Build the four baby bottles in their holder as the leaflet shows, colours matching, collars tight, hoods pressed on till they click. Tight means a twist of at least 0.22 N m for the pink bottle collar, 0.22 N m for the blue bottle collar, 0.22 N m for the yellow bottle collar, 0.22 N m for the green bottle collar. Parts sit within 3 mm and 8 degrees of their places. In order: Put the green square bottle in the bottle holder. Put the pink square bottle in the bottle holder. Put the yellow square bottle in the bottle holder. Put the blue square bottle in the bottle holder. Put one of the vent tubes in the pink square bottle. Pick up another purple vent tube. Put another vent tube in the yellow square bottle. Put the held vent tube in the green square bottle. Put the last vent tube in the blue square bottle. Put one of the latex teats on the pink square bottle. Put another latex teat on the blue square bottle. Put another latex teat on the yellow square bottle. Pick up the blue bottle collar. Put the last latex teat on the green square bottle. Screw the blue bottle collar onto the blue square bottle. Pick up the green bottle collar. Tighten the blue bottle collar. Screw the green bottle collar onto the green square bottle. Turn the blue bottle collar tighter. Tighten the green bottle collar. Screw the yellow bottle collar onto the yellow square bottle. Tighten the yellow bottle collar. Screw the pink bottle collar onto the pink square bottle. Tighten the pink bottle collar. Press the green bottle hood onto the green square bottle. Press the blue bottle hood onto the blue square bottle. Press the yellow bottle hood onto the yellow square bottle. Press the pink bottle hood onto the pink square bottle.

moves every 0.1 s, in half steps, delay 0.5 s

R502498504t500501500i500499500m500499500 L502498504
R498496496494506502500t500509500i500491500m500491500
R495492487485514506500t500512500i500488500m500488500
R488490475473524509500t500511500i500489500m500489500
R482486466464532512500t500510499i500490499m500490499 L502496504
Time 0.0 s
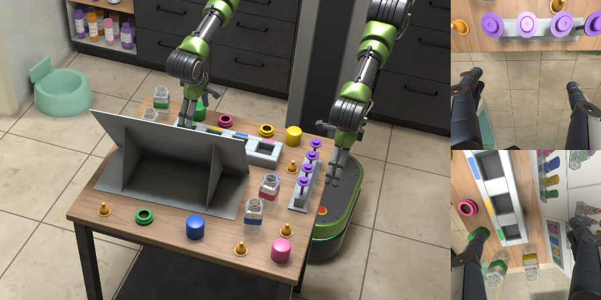C543 R489789600500600500459500409126t500425646i512574647m488574647e515703659 L590789555500600500541500591126t500575645i512426647m488426647e616703614

R478480466463546509500t500511500i500489500m500489500
R479472474467558503500t500511500i500489500m500489500
R480466489475570493500t500512500i500488500m500488500
R483464500483576485500t500511500i500489500m500489500
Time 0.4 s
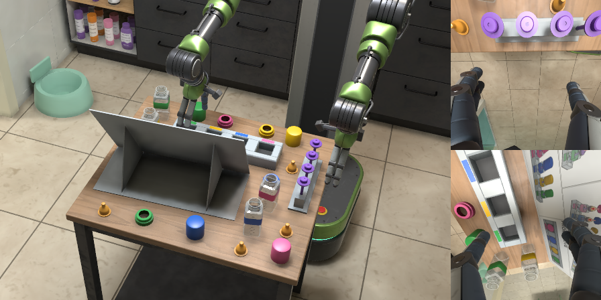C543 R488789598498600495455495411111t500435646i512563647m488563647e515704660 L590790555500600500541500591126t500575645i512426647m488426647e616703614

R483466511488580481500t500506500i500495500m500495500
R484468519492582480500i500498500m500498500
R487472527497580477500t500506500i500495500m500495500
R490476534505578476500t500515498i500489499m500489499
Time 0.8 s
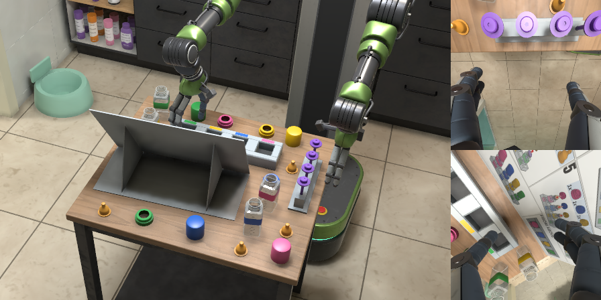C543 R484785592489597477433476430086t500448646i512551647m488551647e517711668 L590789555500600500541500591126t500575645i512426647m488426647e616703614

R492480538510576477500t500504500i500497500m500497500
R491484541512578478500t500496500i500503500m500503500
R491486541513578479500i500505500m500505500
R489488541514580481500
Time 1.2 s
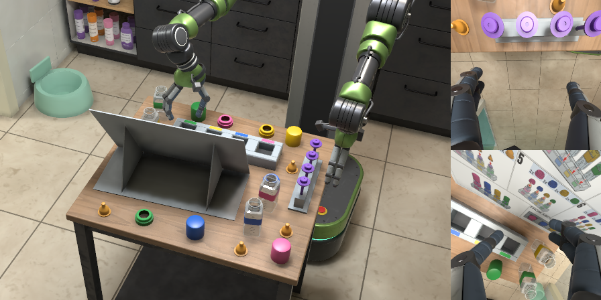C543 R481780594488596476406481471071t500455646i512544647m488544647e516715675 L590789555500600500541500591126t500575645i512426647m488426647e616703614

R488490539513580484500
R485492538512580487500
R482494535509580490500
R479496532508578493500
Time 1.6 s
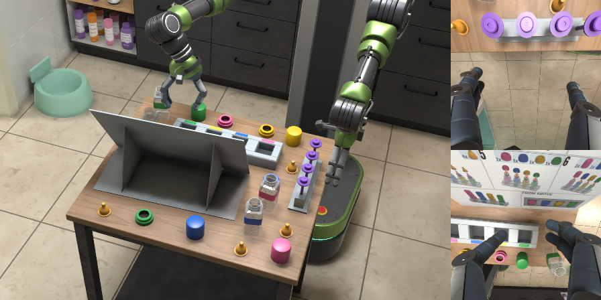C543 R479777600493599486402495517063t500460646i512540647m488540647e516718681 L590789555500600500541500591126t500575645i512426647m488426647e616703614

R478498526505570496500
R480498521502556499500
R484498515500538500500
hold
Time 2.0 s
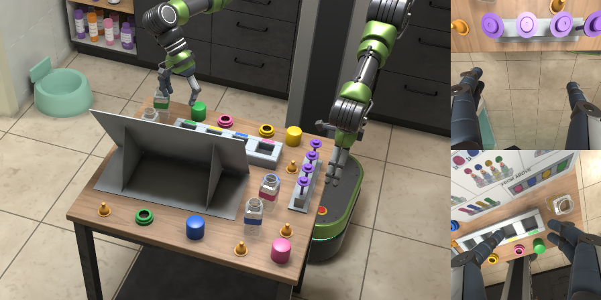C543 R477775607498600496420501561067t500457646i512542646m488542646e517721687 L590789555500600500541500591126t500575645i512426647m488426647e616703614

hold
hold
hold
hold
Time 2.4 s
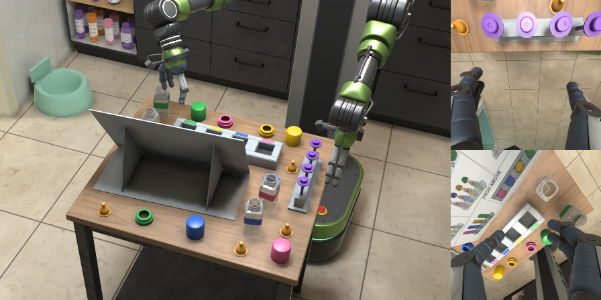C543 R473775611500600500450500587067t500457646i512542646m488542646e520724693 L590789555500600500541500591126t500575645i512426647m488426647e616703614

hold
R504498505
hold
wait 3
R501504502 L502504504e498500494
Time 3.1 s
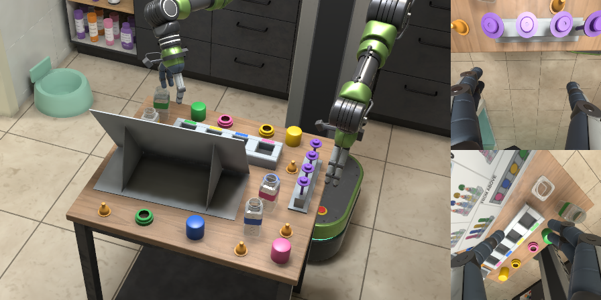C543 R472775612500600499455501589067t500457646i512542646m488542646e521724694 L590789555500600500541500591126t500575645i512426647m488426647e616703614

R501516502e498516494 L502516504e498514494
R501534502e498534494 L502536504e497528493
R501552502e498546496 L501552502e496536491
R503560501e498552496 L503560501e495540487
R503560501e498552496 L503558501e495542489
